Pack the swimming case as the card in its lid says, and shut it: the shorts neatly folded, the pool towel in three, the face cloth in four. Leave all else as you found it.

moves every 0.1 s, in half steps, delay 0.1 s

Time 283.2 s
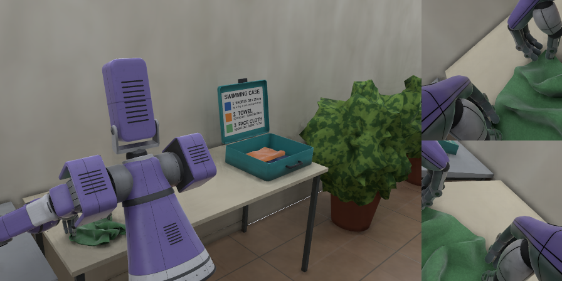C519 R392715617498600502416497554014t515533624i521561625m504561625r488562622e486669628 L367715584499600502543503410011t515466624i521440625m504440625r487439622e340658495

R503498490502506501500t500498500i500502500m500502500r500502500 L510498498500506500500t500503500i500497500m500498500r500498500
R503498490500506500500t500493500i500507500m500507500r500507500 L510498498502506501500t500508500i500492500m500493500r500493500
R503500490500508500500t500492500i500508500m500508500r500508500 L510500498502506501500t500509500i500491500m500491500r500491500
R501508494r500507500 L505506498
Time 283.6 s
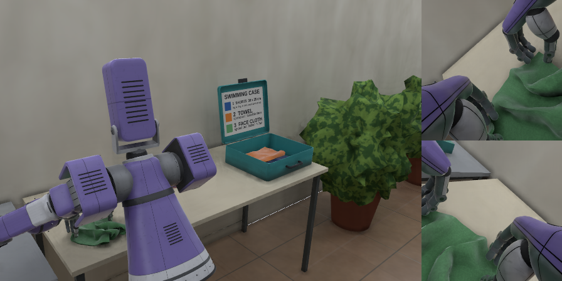C519 R392714614498600502419497558025t515527624i521567625m504567625r488568622e485671627 L369714584498600503539503408023t515472624i521434625m504434625r487434622e341659495

R502516496 L501514498
R500518500 L500520500
R500518500 L500518500
R500514500 L500514500
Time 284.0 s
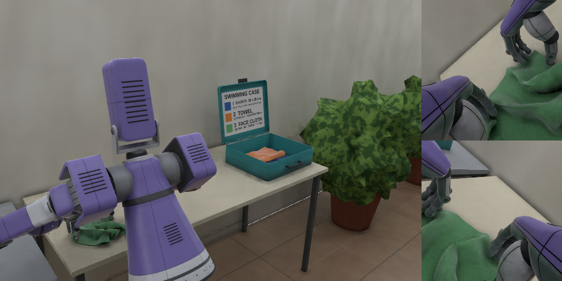C519 R393717613498600502420497560039t514520624i521574625m504574625r488574622e485672625 L370717584498600503538504407039t515480624i521426625m504426625r487425622e341660495

R500508500 L500508500
R500506500 L500506500
R500508500t501500500 L500508500
Lm500499501
